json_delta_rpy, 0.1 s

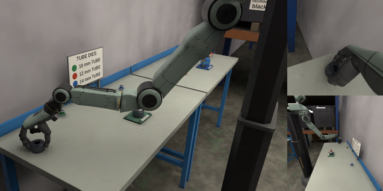R 679 355 32, 0 0 -100, 86 51 0, 51, tips 20 20 149, 31 89 150, 8 89 150, -13 49 75. Camera -111 955 684, 41 -82 -41, -88 -47 6

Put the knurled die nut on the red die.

{"arm": {"position": {"x": 0.0, "y": 0.0, "z": 1.9}, "grip": 0.31, "ring": {"ring_x": 0.0, "ring_y": 0.5, "ring_z": -1.7}}}
